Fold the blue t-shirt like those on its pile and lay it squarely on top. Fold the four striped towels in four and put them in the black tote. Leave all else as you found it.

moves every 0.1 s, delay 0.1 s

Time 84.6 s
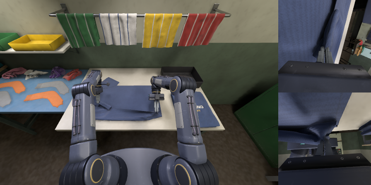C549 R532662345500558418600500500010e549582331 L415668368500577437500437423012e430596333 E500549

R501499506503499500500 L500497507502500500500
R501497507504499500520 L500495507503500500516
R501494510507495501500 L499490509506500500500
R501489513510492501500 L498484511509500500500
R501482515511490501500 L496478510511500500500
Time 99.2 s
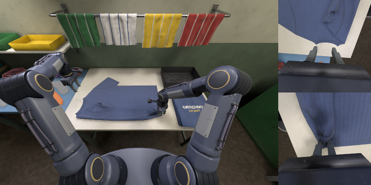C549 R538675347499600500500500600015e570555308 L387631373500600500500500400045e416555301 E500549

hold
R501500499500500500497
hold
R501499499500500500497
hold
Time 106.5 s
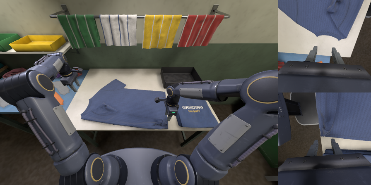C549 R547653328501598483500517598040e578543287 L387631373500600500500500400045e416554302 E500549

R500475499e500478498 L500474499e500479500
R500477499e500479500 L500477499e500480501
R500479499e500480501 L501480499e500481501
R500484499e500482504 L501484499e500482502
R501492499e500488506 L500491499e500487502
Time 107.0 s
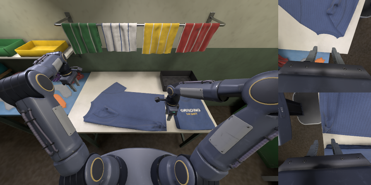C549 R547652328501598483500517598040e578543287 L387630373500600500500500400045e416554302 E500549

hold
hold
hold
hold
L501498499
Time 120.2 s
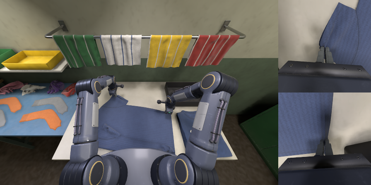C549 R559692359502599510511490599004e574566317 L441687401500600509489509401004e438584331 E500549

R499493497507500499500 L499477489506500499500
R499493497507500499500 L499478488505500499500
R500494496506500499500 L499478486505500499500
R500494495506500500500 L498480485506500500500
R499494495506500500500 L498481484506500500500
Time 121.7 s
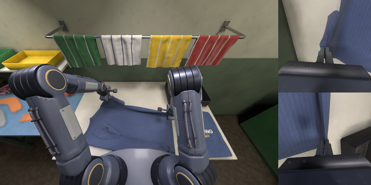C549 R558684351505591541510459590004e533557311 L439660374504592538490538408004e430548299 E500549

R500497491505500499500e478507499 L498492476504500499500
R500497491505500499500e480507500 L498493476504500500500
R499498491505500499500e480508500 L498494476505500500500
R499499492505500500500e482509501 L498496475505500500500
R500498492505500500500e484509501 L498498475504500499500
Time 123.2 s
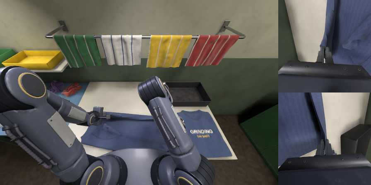C549 R557684341507579561508439579004e511573315 L435666338506582557491557419003e430541288 E500549

R500503495504500500500 L499516482503500500500
R500503495503500500500 L499518483503500500500
R500503495503500500500 L499519484503500500500
R500503495503500500500 L498519485503500500500
R501504495503500500500 L499519485503500499500
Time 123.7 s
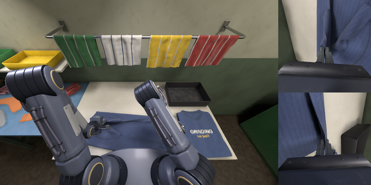C549 R557686338507575566508434575004e508581318 L434676329506579562491562422003e428553305 E500549

R501505496503500499500 L499519485503500499500
R500505497503500499500 L499519486503500500500
R500505497503500500500 L499520487503500500500
R501504497 L499518488
R500504497502500500500 L500515490502500500500
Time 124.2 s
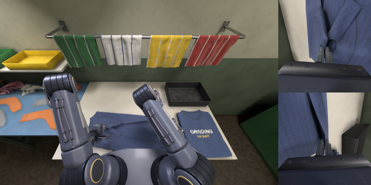C549 R557689337508572569508430571004e506589321 L433687322507576565492565425003e421574321 E500549

R500503498502500500500 L500511493
R500502499 L500508495501500500500
R501501499
hold
hold
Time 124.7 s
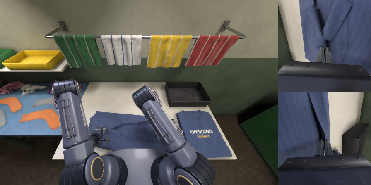C549 R557690336508571570508429570004e506592322 L433691320507575566492567426003e419583325 E500549

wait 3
R500499499501500500510 L500498499500500500510
R500497499501500500529 L500496499500500500529
R501496498500500500500 L501494499
R501496496499500500525 L501494498499500500534
R500498490494500501500 L500495495494500501500
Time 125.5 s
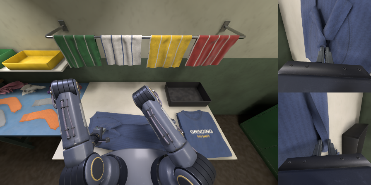C549 R557689336508571570508429570031e506590321 L433689320507575566492566426010e419579324 E500549

R499499484489500501500 L500495491489500501523
R499499480486500502500 L501495488486500502500
R498498480485500502503 L501494486486500502500
R499491483484500502500 L501489489486500501500
R499484487484500502500 L500483491485500501504
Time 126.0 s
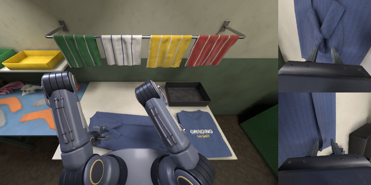C549 R556688327506585553509447584037e512572315 L433686315505588548490548413041e428559311 E500549

R499480490485501502500 L501478493486500502500
R499477492486502502503 L500476495487498502500
R499478496488506502500 L499477498488496500500
R499479498489510503500 L497477501490493500500
R498479501490512503500 L494477504490492500500
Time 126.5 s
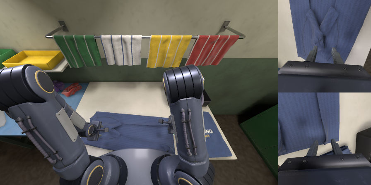C549 R554677324504596529517471594040e541543295 L432674314502596526494526404045e430540283 E500549

R498478503491512502500 L493477506490492500500
R497479504491511502500 L491477509491493500500
R496480505491510503503 L490477511492493499500
R494482505491510503500 L488479512492493499500
R493484506492509502500 L488481513493494500500
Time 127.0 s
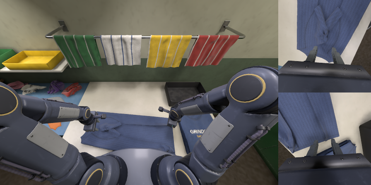C549 R553665327503599512538488592042e567539284 L427662319500599510508510401045e426537271 E500549

R494486506494508502500 L490484513494495500500
R495488506495507502500 L491486511495496500500
R496492504496505502500 L493490507496497500500
R497494503497503501500 L495492505498498500500
L498496503499499500500
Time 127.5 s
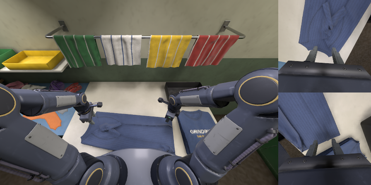C549 R550659330500600501549499587043e568540284 L423654325500600500516500401045e427537272 E500549

hold
hold
hold
B497503500
R500499499 B489511500
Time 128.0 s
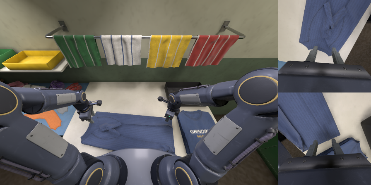C549 R550659330501600501550499587043e567540283 L422654325500600500517500401045e426537272 E500549

B478521499
R497498497500500500500 B468529499
B462534499
B461536499
B467532499
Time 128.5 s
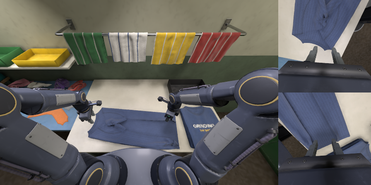C549 R550659330500600500550500587043e566540282 L422654325500600500517500401045e425537271 E500549

B474524499
B485513500
hold
hold
hold
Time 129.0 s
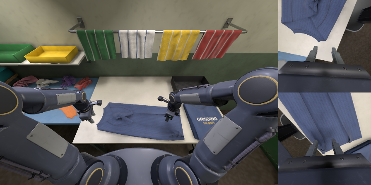C549 R550659331500600500550500587043e568540285 L423654326500600500517500401045e427537274 E500549

hold
hold
R500499498
L500499499
hold
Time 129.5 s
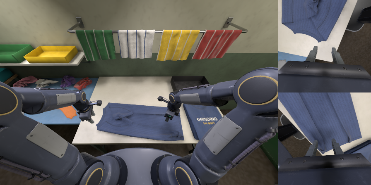C549 R550659330500600500550500587043e568540284 L422654325500600500517500401045e427537273 E500549

hold
R499500500500504500504 L506501502500504500497
R497501502500508500509 L511503506500509500500
R496503503500512500500 L516506509500513500500
R495504504500515500513 L519508510500515500497
R494506504500516500500 L521509511500517500500
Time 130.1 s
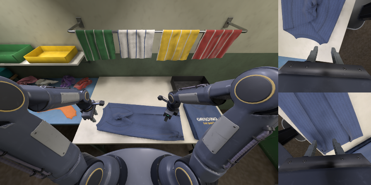C549 R548660331500600500561500579057e566540286 L427656329500600499502499400038e429538279 E500549

R494507504500516500505 L520509511501517500497
R494509504500516500500 L519510511501517500500
R494509504501516500505 L518511510500517500497
R494511504501516500500 L518512510500517500500
R493512504500516501505 L518512510501516500497
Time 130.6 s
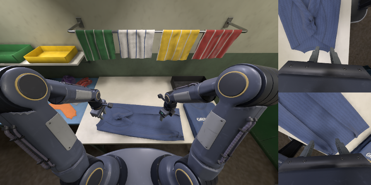C549 R545665334501600500582499557066e559542293 L438662335500600499470499405033e433541289 E500549

R493512504500516501500 L517512510501516500500
R493512504500516500504 L517513509500517500497
R493513504500515500500 L516514509500517499500
R493515504500516500504 L516515509501517499497
R493515504500516500500 L516515509501517500500
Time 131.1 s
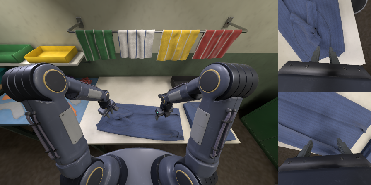C549 R541672337500600500596500529080e552546301 L447670341500600500441500419023e437546299 E500549

R492514504501516500500 L516514508500517500497
R491517505501516500500 L517515509500517500500
R490520505500515500500 L516517509500516500497e511514520
R492523504500515500500 L513520508501516500500
R494524502500513500500 L509523505501514500497
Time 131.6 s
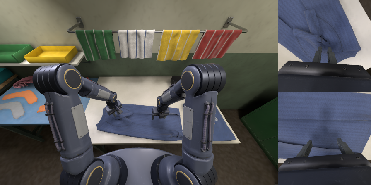C549 R536682340500600500600500499079e543553309 L456679346500600500419500442018e441554310 E500549

R497523500500507501500 L504524501500508500500
R499521500 L501523499
R501517499 L500519499
R500511499501500500500 L500513499
R500506499 L500507499
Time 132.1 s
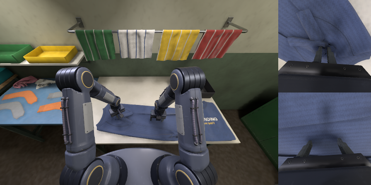C549 R535694340500600500599500490079e540561316 L457691347500600500413500450015e444561317 E500549

hold
hold
R500499499
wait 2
R500500499 L500500499
hold
R500501499
L500501499
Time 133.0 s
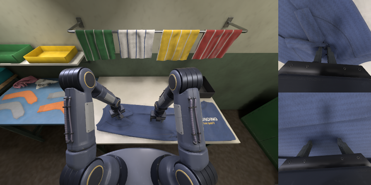C549 R535695340500600500599500490079e540562317 L457692347500600500413500450015e444562318 E500549

R500501499
hold
R500501499
hold
L500501499
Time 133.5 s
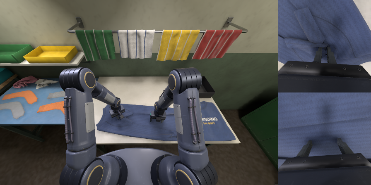C549 R535696340500600500599500490079e540562318 L457693347500600500413500450015e444562318 E500549

R500501499
hold
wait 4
R500500501 L500500499500499500500
R500500503500499500500 L500500498500498500500
R499501507500496500500 L499500497500497500500
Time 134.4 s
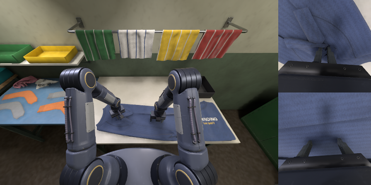C549 R535696341500600500600500490079e540562318 L457693347500600500414500449015e444562318 E500549

R498500511500494500500 L498500496500495500500
R498500514500493500500 L497500495500493500500
R498501515500493500500 L497500494500492500500
R497500515500493500500 L498501494500492500500
R497500515500492500500 L498501493500492500500
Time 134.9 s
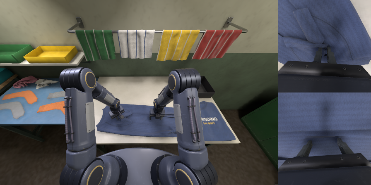C549 R534696347500600500600500502079e541564320 L456693344500600500420500440015e445562318 E500549

R497501515501492500500 L498500493500492500500
R496501516501492500500 L499500494500492500500
R496500516500492500500 L500501493500493500500
R496501515500492500500 L500501493500493500500
R496501515501492500500 L500500493500492500500
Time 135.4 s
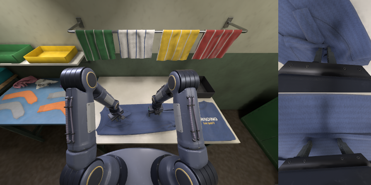C549 R532696356500600500599500517079e542568322 L455694341500600500430500429015e446561317 E500549

R496500514501492500500 L500500493500492500500
R496501514500492500500 L501501493500492500500
R495501514500492500500 L502500493500492500500
R494500514500492500500 L502500493500492500500
R494500514500492500500 L502501493500492500500
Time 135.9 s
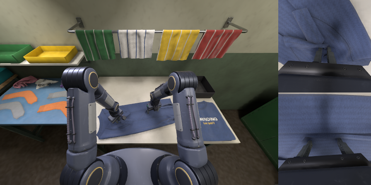C549 R529696364500600500595500531079e543571325 L456694338500600500442500419015e449560316 E500549

R494501514501492500500 L502501493500492500500
R495501513501492500500 L503500493500492500500
R494500513500492501500 L504500493500492500500
R494500513500492500500 L504501493500493500500
R494501512501492500500 L504501493500493500500
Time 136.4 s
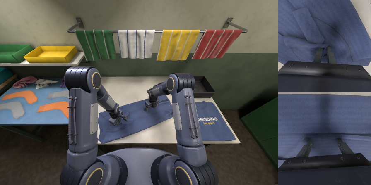C549 R526696372500600500589500545079e543575327 L457694335500600501455501411015e452559315 E500549

R493501511500492500500 L504501493500492500500
R493501512500492500500 L505501493499492500500
R493501512500492500500 L506500493499492500500
R493501511500492500500 L506501493500493500500
R492501511501492501500 L506501493500492500500
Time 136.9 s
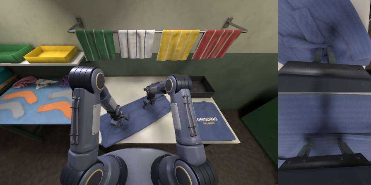C549 R523696378500600499581500558079e542580330 L460694332500600500468500405015e456559315 E500549

R494501507501495501500 L504501495500494500500
R497500503500498500500
hold
R500501499 L501500499
hold
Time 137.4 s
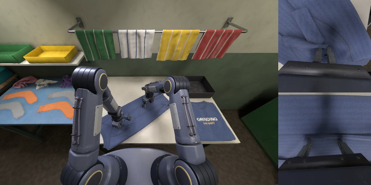C549 R521696381500600500578500563079e542581330 L461694330500600500475500403015e458558314 E500549

hold
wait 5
R500493499502503501497
R500486500504506502500
R500482503506509504500
R500483505507512504497
